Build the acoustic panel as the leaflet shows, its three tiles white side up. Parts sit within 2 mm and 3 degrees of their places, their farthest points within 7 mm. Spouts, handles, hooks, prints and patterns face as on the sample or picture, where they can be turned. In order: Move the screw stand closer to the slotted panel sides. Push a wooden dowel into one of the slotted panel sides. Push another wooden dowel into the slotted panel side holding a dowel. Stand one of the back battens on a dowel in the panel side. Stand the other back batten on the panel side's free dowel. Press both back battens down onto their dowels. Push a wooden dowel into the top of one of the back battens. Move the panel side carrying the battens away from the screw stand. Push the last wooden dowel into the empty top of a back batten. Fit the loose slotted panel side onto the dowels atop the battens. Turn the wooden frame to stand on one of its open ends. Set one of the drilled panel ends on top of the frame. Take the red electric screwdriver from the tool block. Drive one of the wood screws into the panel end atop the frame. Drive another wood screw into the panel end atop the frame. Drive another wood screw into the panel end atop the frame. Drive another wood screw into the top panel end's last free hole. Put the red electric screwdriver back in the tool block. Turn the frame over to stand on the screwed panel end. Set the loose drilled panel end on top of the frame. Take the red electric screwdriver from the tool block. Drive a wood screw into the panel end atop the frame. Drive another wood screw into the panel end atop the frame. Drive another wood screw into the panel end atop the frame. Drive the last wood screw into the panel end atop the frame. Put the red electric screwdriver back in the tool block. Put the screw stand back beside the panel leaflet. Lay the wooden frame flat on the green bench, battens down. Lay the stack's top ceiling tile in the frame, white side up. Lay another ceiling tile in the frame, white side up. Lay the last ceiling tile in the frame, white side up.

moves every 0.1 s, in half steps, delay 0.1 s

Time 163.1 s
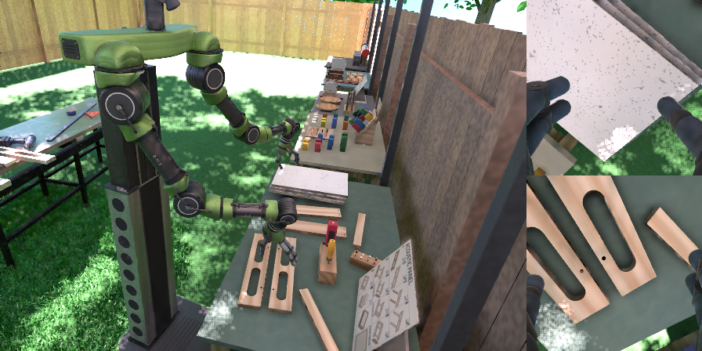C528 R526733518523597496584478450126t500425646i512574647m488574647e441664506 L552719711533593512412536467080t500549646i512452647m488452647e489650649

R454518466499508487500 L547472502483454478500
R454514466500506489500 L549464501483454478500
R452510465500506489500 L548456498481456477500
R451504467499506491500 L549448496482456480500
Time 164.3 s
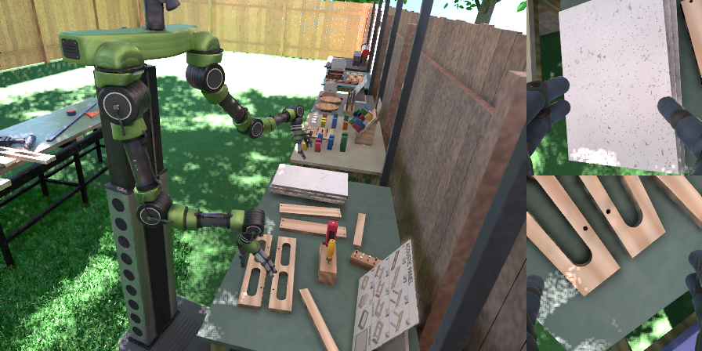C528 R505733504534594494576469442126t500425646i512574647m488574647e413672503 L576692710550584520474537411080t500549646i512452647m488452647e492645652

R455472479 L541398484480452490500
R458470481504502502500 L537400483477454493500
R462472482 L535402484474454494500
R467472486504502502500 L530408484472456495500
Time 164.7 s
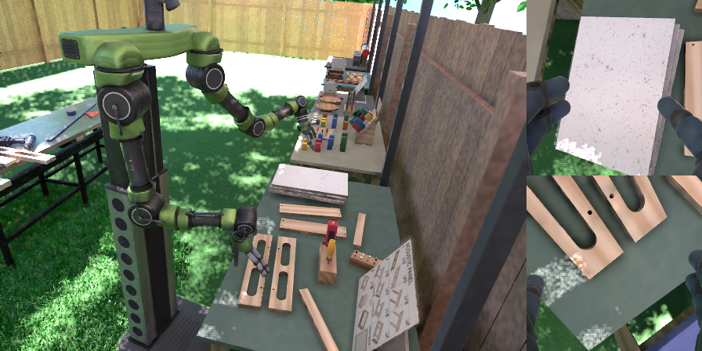C528 R499730501533594495575470441126t500425646i512574647m488574647e408672503 L582679708548584523496529404080t500549646i512452647m488452647e495643653

R470474488 L527414487470456499500
R475476492502504501500 L520428489468460500500
R479480493501504498500 L515442491467464502500
R483484495501504498500 L509460495470472500500
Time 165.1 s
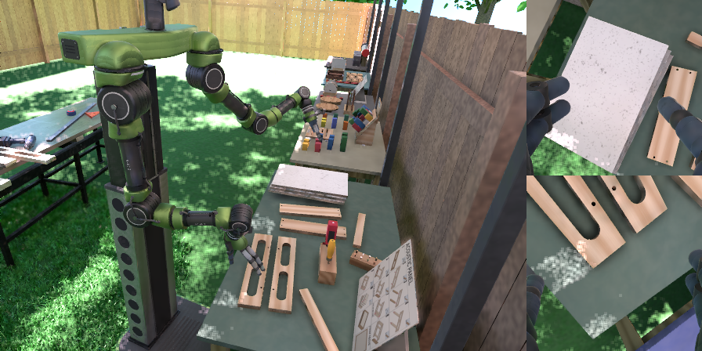C528 R495726500533594495575471440126t500425646i512574647m488574647e404672503 L586667706544587520518514403080t500549646i512452647m488452647e498638655

R487490495502504496500 L503474497474480500500
L499486497483486499500
hold
R496498498
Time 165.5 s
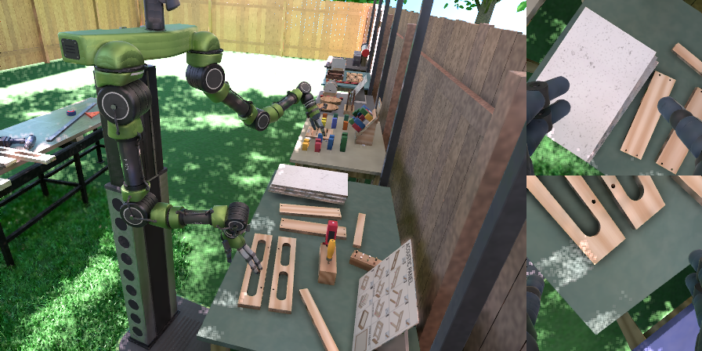C528 R494725499534594495573471438126t500425646i512574647m488574647e402672503 L587663705542590514529501404080t500549646i512452647m488452647e499636657

hold
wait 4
R496498498 L494496498
R494498498
L494494498
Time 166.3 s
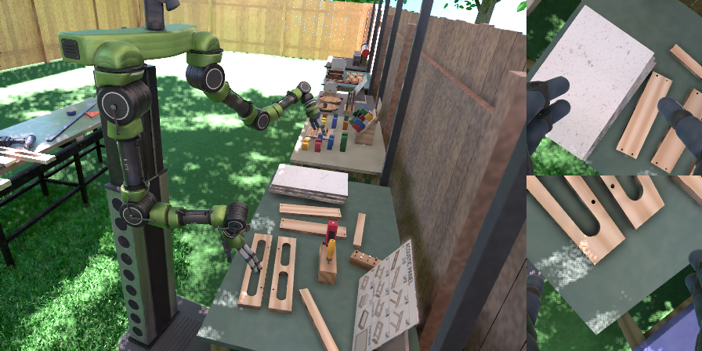C528 R494724499534594495573471438126t500425646i512574647m488574647e402672504 L587663705542590513530500405080t500549646i512452647m488452647e499636657

hold
hold
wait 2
L496498498 B499501495
R498500499 B496504485
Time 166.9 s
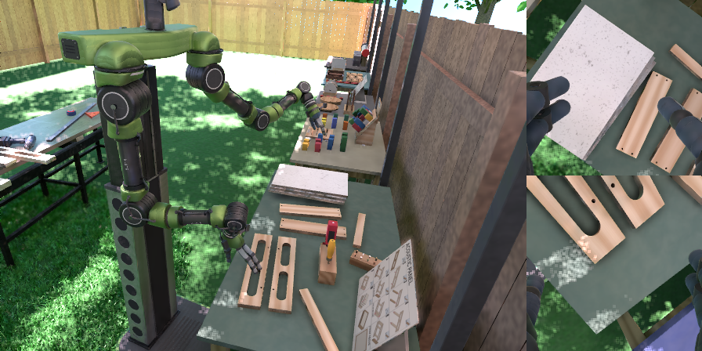C528 R493724499534594495573471438126t500425646i512574647m488574647e402672504 L587663705542590513530500405080t500549646i512452647m488452647e499636656

B494508472
B491511461
B489514452
B486516443
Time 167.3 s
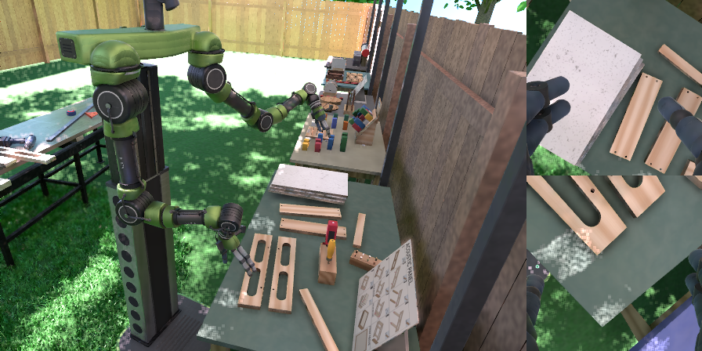C528 R487724496533594493567471432126t500425646i512574647m488574647e394672509 L597663693543590510521500402080t500549646i512452647m488452647e506636652

B485519434
B484521427
B483523422
B483523419
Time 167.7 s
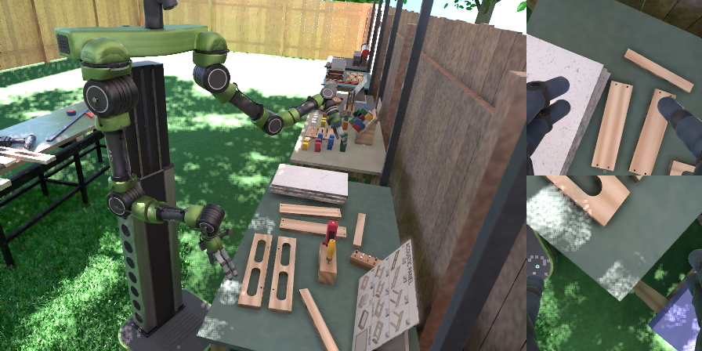C528 R470724491532594486553471421126t500425646i512574647m488574647e382672523 L616663664544590501502500400080t500549646i512452647m488452647e520636640

B482524416
B482524415
B482524416
B483523419
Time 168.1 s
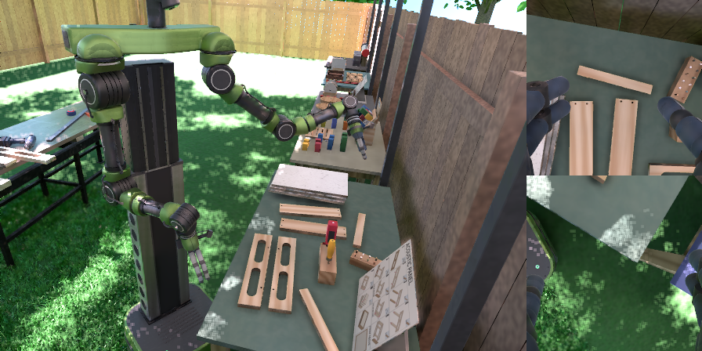C528 R449724490527594479533471410126t500425646i512574647m488574647e371672542 L633663623543590491479500402080t500549646i512452647m488452647e533636622

B483522424
B484520430
B486518437
B488515445
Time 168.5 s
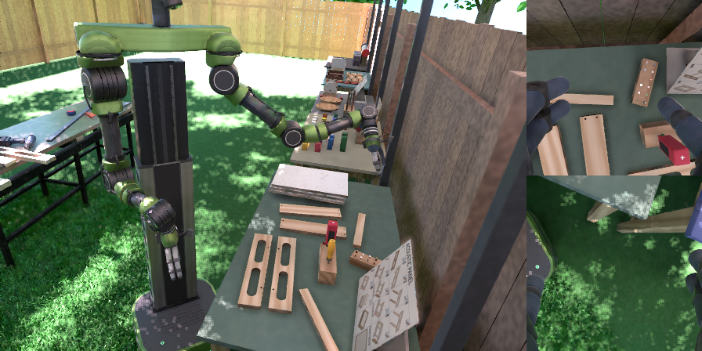C528 R431724493522594474513471405126t500425646i512574647m488574647e365672559 L638663585540590482459500409080t500549646i512452647m488452647e540637606

B490512455
B492509465
B494507476
B497503488
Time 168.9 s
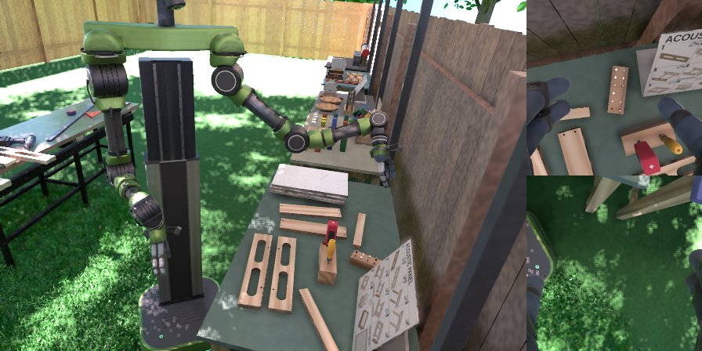C528 R420724497519594471501471404126t500425646i512574647m488574647e364672569 L637663561538590477447500415080t500549646i512452647m488452647e543637596

hold
hold
hold
hold
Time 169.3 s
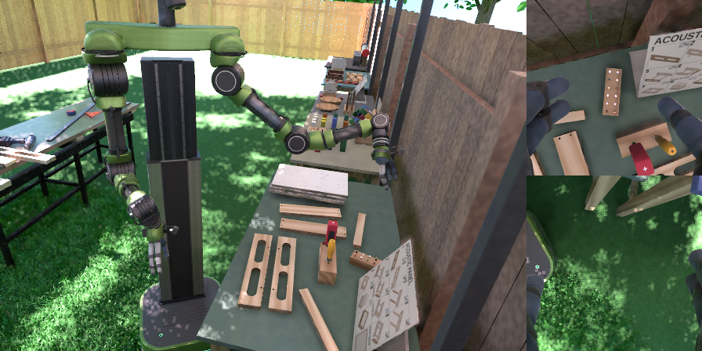C528 R420724497519594471501471404126t500425646i512574647m488574647e364672569 L637663560537590477447500415080t500549646i512452647m488452647e543637596

hold
hold
L497498503
R497504501 L496502500
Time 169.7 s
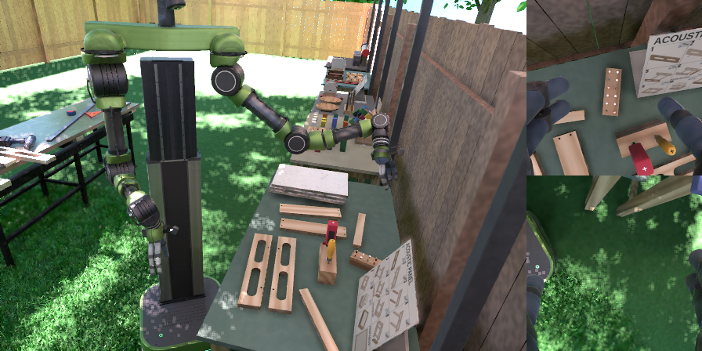C528 R420724497519594471501471404126t500425646i512574647m488574647e364672569 L637663561537590477447500415080t500549646i512452647m488452647e543637596

R497512501e501514498 L496510500e501512498
R497524501e501524498 L496522500e503522499
R497534501e501538498 L497534501e503536499
R497544501e501548498 L497544501e503544499
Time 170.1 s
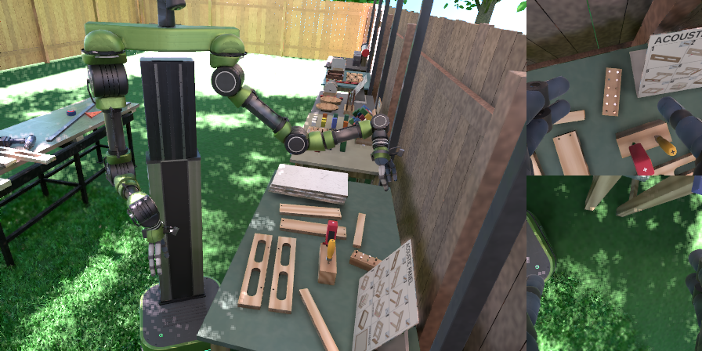C528 R420727497519594471501471404126t500425646i512574647m488574647e364675569 L637665560537590477447500415080t500549646i512452647m488452647e542639596

R497554501e501554498 L497552501e502552501
R497566501e501558498 L497562503e500558500
R497570501e501560498 L497566503e500560500
R497568501e501560498 L497566503e500560500
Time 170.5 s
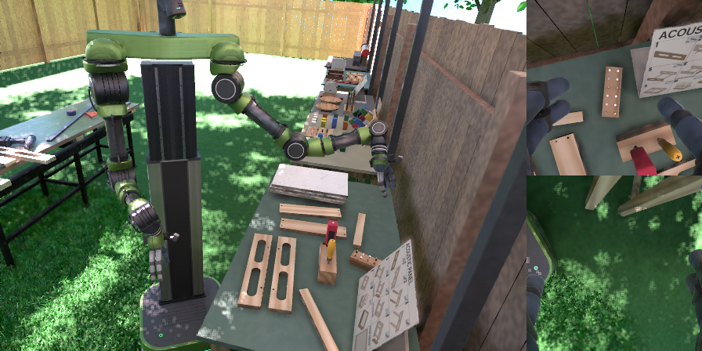C528 R420735497519594471501471404126t500425646i512574647m488574647e364683569 L637674560537590477447500415080t500549646i512452647m488452647e542648596

R497564501e501560498 L497562501e500560500
R497560501e501560498 L497560501e500558500
R497560501e501560498 L497558501e501558498
R497556501e501560498 L497556501e503558499
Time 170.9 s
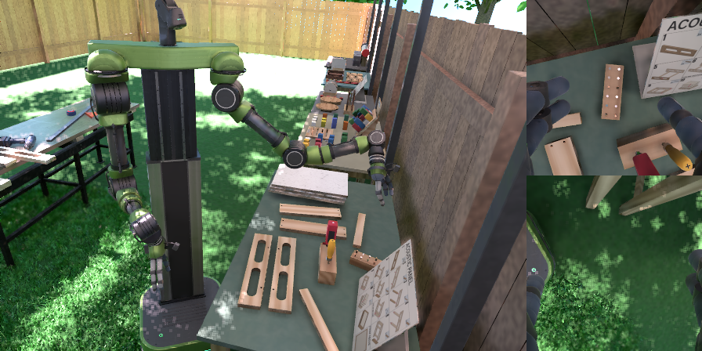C528 R420745497519594471501471404126t500425646i512574647m488574647e364692569 L637684560537590477447500415080t500549646i512452647m488452647e542657596

R497558501e501560498 L497556501e503558499
R497560501e501560498 L497558501e500558500
R497560501e501560498 L495556502e500558500
R497558501e501560498 L497556503e500558500
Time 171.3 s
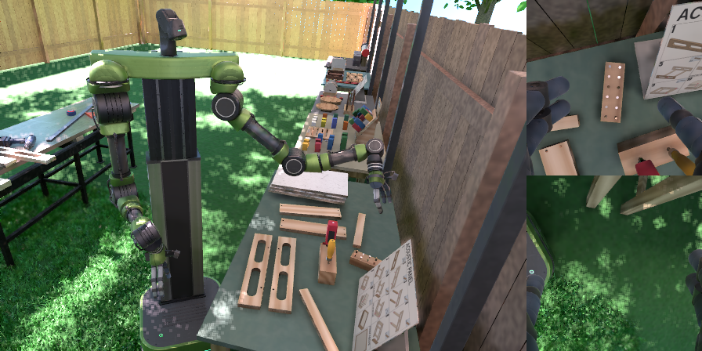C528 R420754497519594471501471404126t500425646i512574647m488574647e364701569 L637693560537590477447500415080t500549646i512452647m488452647e542666596

R497558501e501560498 L497558503e500558500
R497558501e501560498 L497558501e502558501
R499558502e501560498 L497556501e503558499
R499560502e501560498 L497556501e501558498
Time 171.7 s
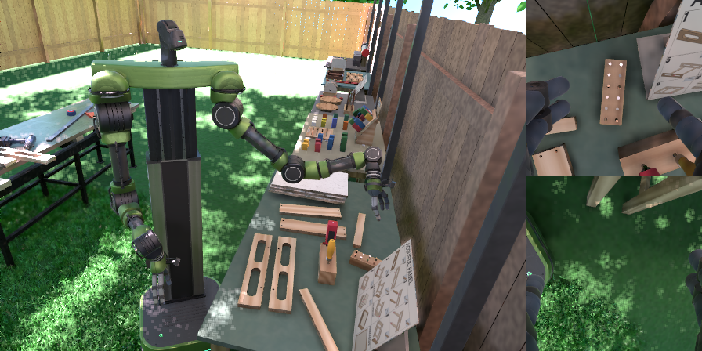C528 R420764497519594471501471404126t500425646i512574647m488574647e364710569 L637703561537590477447500415080t500549646i512452647m488452647e542675596

R499558502e501560498 L497556501e503558499
R497560501e501560498 L497558501e500558500
R497558501e501560498 L497556501e500558500
R497558501e501560498 L497556501e500558500
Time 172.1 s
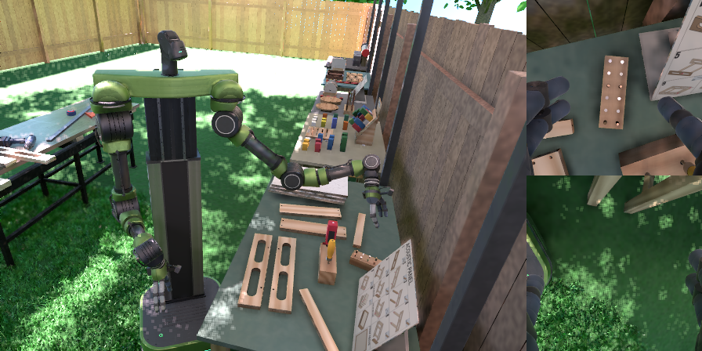C528 R420772497519594471501471404126t500425646i512574647m488574647e364719569 L637711560537590477447500415080t500549646i512452647m488452647e542684596

R497558501e501560498 L497556501e500558500
R497558501e501560498 L497556501e500558500
R497558501e501560498 L497556501e500558500
R497556501e501560498 L497554501e502558501
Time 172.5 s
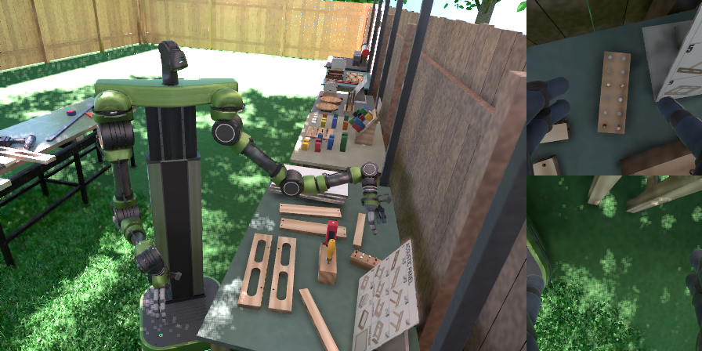C528 R420781497519594471501471404126t500425646i512574647m488574647e364728569 L637720560538590477447500415080t500549646i512452647m488452647e542693596

R498558499e501560498 L497558503e500560500
R498558499e501560498 L497556503e500558500
R500558500e501560498 L497556503e500558500
R499558502e501560498 L497556501e501558498
